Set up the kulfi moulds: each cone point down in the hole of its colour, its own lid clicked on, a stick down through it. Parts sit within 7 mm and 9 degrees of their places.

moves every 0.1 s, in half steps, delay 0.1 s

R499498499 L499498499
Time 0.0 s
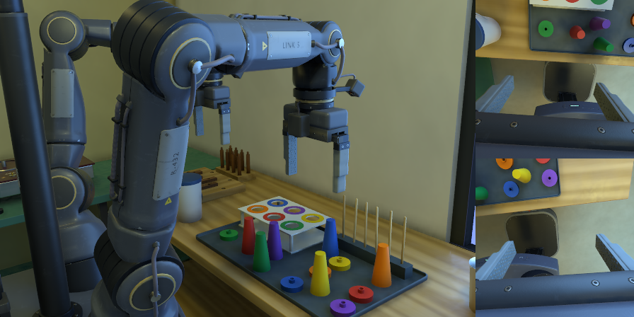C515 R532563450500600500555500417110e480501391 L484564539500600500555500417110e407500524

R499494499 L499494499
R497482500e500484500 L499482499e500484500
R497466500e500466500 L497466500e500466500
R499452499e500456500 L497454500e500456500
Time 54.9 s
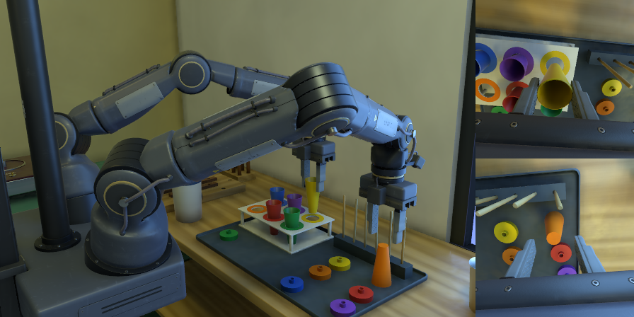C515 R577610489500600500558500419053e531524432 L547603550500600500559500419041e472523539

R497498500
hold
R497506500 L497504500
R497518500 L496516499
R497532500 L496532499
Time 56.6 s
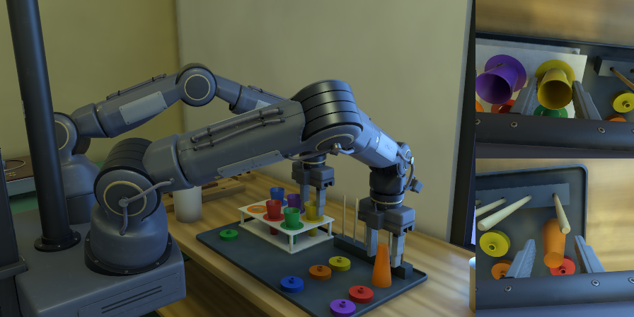C515 R577624490500600500558500419053e533530433 L547619550500600500558500419053e475530539

hold
hold
hold
hold
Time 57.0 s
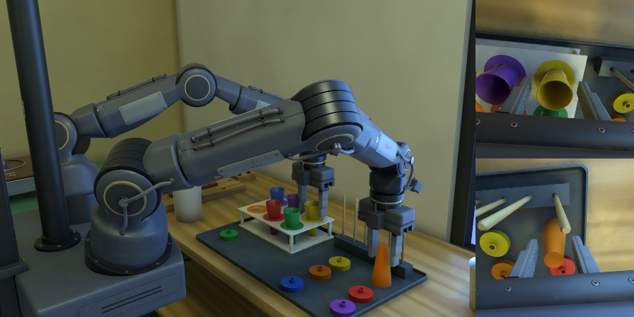C515 R577624490500600500558500419038e533530433 L547620550500600500558500419062e475530539

hold
hold
hold
R497498500500500500496
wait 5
R496482502 L497482500
R492462503501500501500e494488492 L494464500499500499500
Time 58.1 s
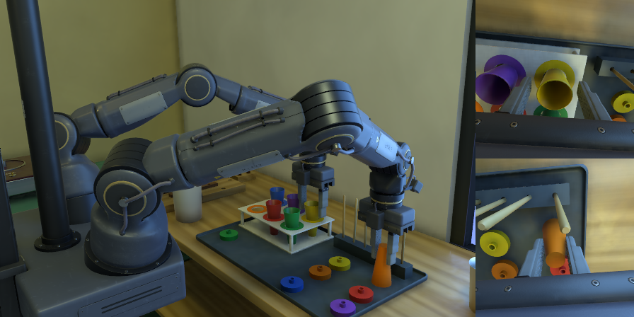C515 R577624490500600500558500419029e533530433 L547620550500600500558500419062e475530539

R479444511510500507500e491486478 L486448495491500492500
R465438517520500513500 L476442491481500485500
R456450522526500519500 L471452490474500481500
R450466528529500521500 L468470490471500479500
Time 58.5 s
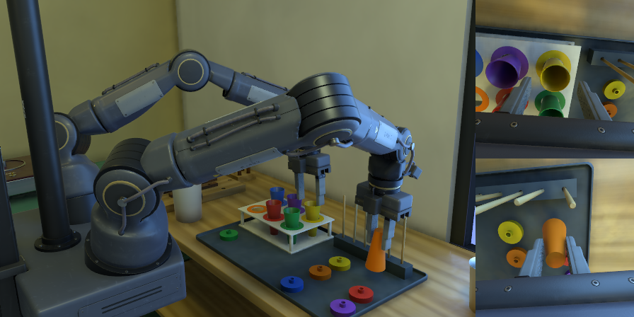C515 R573614492495600508558509419029e531527429 L545610549506600493558491419062e470520542

R449476529531500523500 L467480489471500479500
R447476528532500524500 L466480487469500477500
R449474526531500523500 L466478487469502480500
R449474526531500523500 L466478487469502480500
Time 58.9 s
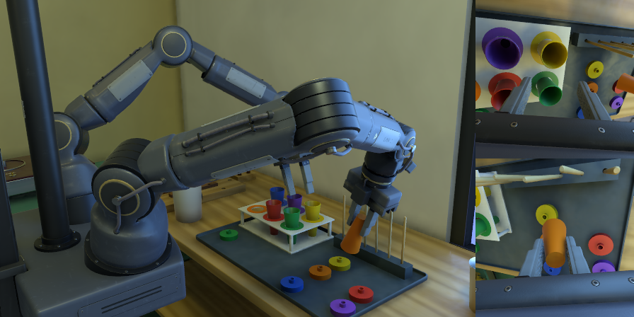C515 R562607497479593530554536424029e529528421 L538605546521593471554464424062e459508555

R449474526531500523500e498538463 L467478489471500479500
R449474526532500521500 L464478489469500477500
R450472525532500521500 L464476489468500479500
R450472525531500523500 L466476490469500480500
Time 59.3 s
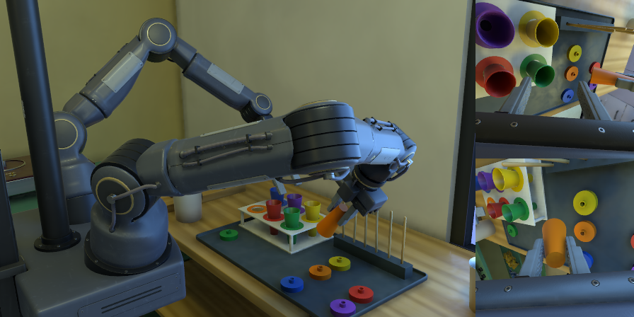C515 R552602503464579550546562436029e528535412 L531600544535580451546440435062e448506571

R449472526531500523500 L466476490471500479500e450522566
R453472525529500521500 L466476490471500479500e450528563
R451470523531500523500 L464476489468500479500e450538566
R451470523531500523500 L466476490469500477500
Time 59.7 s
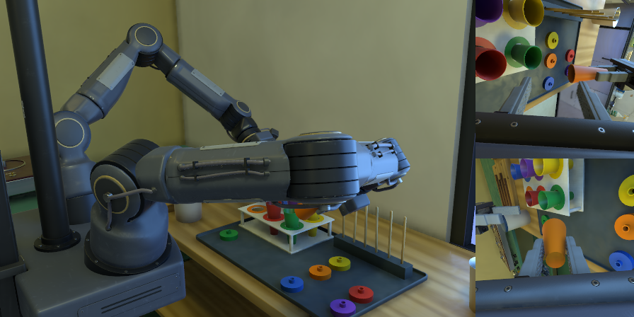C515 R541596509453558566534581453029e527544406 L524595541547561436535420451062e436510585

R451472523529500521500 L466476490471500479500
R450472522531500520500e494568483 L463474490471502479500e474532531
R453470522532500521500 L463474490471502479500e451560550
R453470519531500523500 L464474492469500477500e442580560
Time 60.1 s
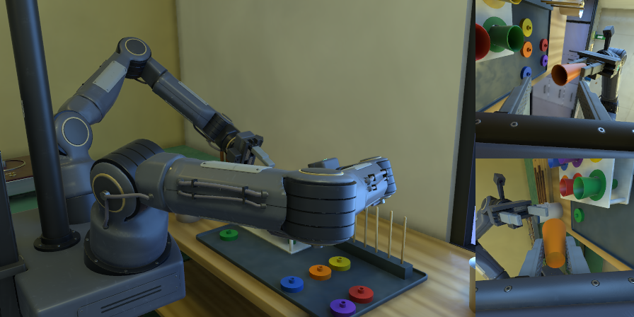C515 R531590514445533577520594473029e526556401 L517590539554536424521407471062e426518596

R453470522529500521500 L462474497469500477500
R457472520528500520500 L467474489471500479500
R464480521520500516500 L489480468475500483500
R473488521512500508500 L515484448484500488500
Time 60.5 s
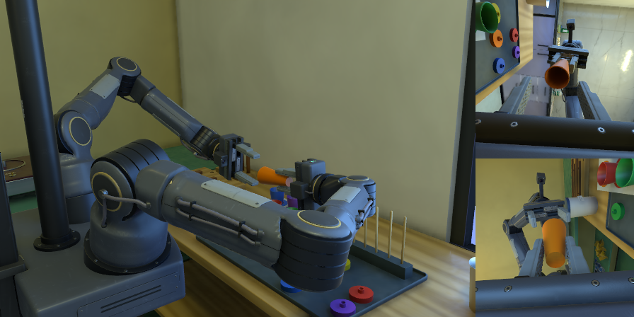C515 R521584519442506581504600495029e523571400 L509584537558509419505400492062e415533607

R484494512 L525492449
R493498505 L521498462
L509498481500500500500
L500498494
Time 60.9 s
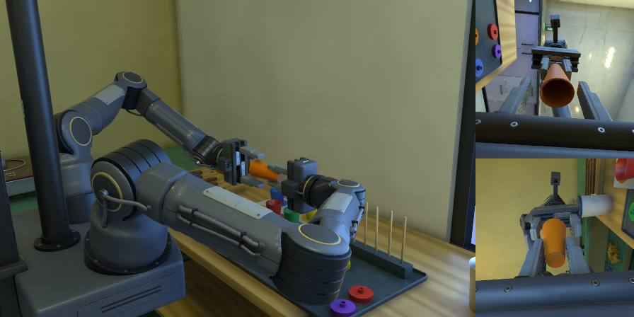C515 R518582522442500582500600500029e523575401 L514582528559500419500400500062e420542608

hold
hold
L497500500500500500476
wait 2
L499498499
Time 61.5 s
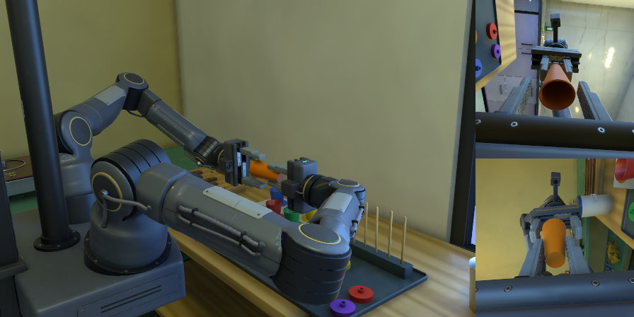C515 R518582522442500582500600500029e523575401 L514582527559500419500400500062e420543608

hold
hold
hold
hold
R497498500501500501523 L497500500500500500495
